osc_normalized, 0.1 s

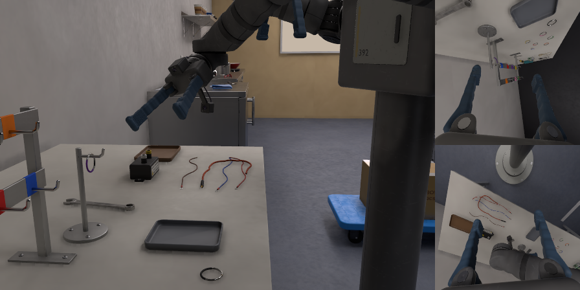R 327 -94 371, 0 0 -100, -19 98 0, 124. L 670 28 207, 67 56 -48, -50 83 26, 123. Camera 831 778 326, -35 -91 -23, -93 36 -1

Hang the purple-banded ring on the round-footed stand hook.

[0.000, 0.000, 0.000, 0.000, 0.000, 0.000, -1.00, -0.025, 0.011, 0.019, -0.017, 0.019, 0.000, -1.00]
